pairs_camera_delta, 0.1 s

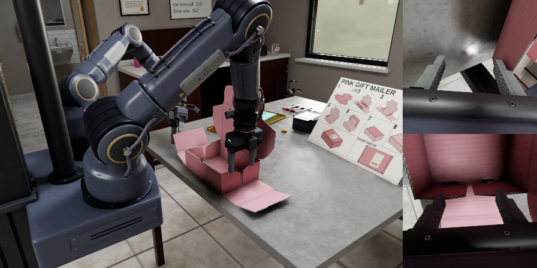R 129 99 978, -1 89 46, 84 -24 49, 73. L -102 21 1281, -1 96 -28, 42 -24 -87, 70. Base. Camera 545, -4 -93 -37

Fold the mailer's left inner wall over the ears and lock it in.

R: position x=+0 y=+9 z=+3 rotation rx=-0.4 ry=-0.1 rz=+0.5 grip=+1 | L: position x=+19 y=-5 z=-35 rotation rx=-6.8 ry=+1.8 rz=-3.7 | base forward=+0 left=+0 turn_left=+0.0
